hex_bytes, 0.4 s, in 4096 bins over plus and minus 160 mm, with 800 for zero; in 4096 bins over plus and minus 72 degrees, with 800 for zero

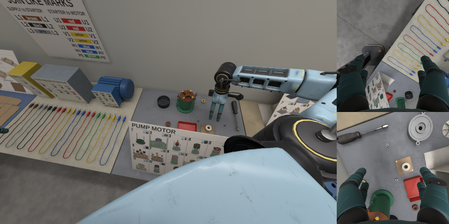R 263 514 350, 19 98 -8, -43 1 -90, 112, tips 18 -64 131, 19 64 131, -19 64 131, -19 -64 131. L -495 328 75, 0 100 0, -44 0 90, 112, tips 19 66 131, 19 -66 131, -19 -66 131, -19 66 131. Base. Head -26 57. Camera 682, 0 84 54, 100 0 0

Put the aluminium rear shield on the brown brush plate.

A229429C88087817A300A800800800800800800800800800800800800800800800800800800000800800800800800800800800800800800800800800800800800
